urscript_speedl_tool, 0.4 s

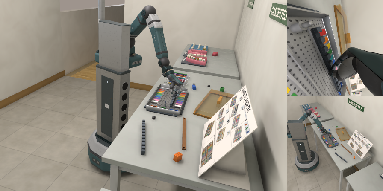R 249 628 1435, -16 82 -54, 96 1 -27, 2, tips 15 35 124, 16 60 126, 6 44 68. Base. Camera 656, 3 41 91, 100 -7 0

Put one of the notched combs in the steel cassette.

speedl(in_tool([0.005, 0.008, 0.006, 0.22, 0.21, -0.20]), a=5)
rq_move(255)
set_thumb([0.000, 0.000, 0.000])
set_index([0.000, 0.000, 0.000])
set_middle([0.000, 0.000, 0.000])
set_base([0.000, 0.000, 0.000])
